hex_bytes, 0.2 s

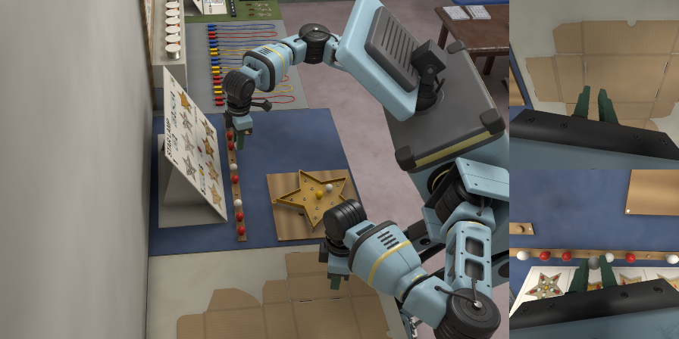R -33 1136 1383, -1 100 0, 36 0 -93, 21. L 205 1110 849, 1 100 0, -13 0 -99, 16. Base. Camera 1222, 1 67 74, 100 -1 0

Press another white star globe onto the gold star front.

9389E579C800800800E96800800800800800800D9E800800800
